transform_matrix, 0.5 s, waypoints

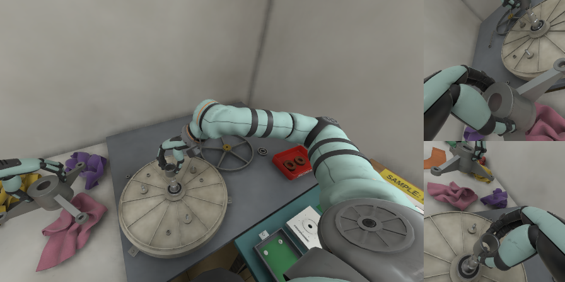R 423 -99 179, -16 23 -96, 82 57 0, 26, tips 13 20 104, 21 58 105, 6 58 105. L 492 186 192, 0 0 -100, -50 87 0, 52, tips 12 -6 104, 20 -71 106, 4 -71 105. Base. Head -30 38. Camera 117 -42 561, 62 -39 -68, -49 -87 5
right matrix: -0.547 0.821 -0.165 0.423 0.787 0.571 0.234 -0.099 0.286 -0.002 -0.958 0.179; gripper: 0.026; thumb: 0.013 0.020 0.104; index: 0.021 0.058 0.105; middle: 0.006 0.058 0.105
left matrix: -0.867 -0.498 -0.002 0.492 -0.498 0.867 -0.002 0.186 0.003 0.000 -1.000 0.192; gripper: 0.052; thumb: 0.012 -0.006 0.104; index: 0.020 -0.071 0.106; middle: 0.004 -0.071 0.105
base: 0.000 0.000 0.000
head: -0.517 0.666

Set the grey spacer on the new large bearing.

right matrix: -0.547 0.820 -0.166 0.423 0.786 0.572 0.235 -0.099 0.288 -0.002 -0.958 0.165; gripper: 0.011; thumb: 0.016 0.040 0.098; index: 0.019 0.048 0.102; middle: 0.004 0.048 0.101
left matrix: -0.867 -0.498 -0.002 0.492 -0.498 0.867 -0.002 0.186 0.002 -0.001 -1.000 0.193; gripper: 0.037; thumb: 0.015 -0.045 0.094; index: 0.019 -0.051 0.103; middle: 0.004 -0.051 0.100
head: -0.519 0.665
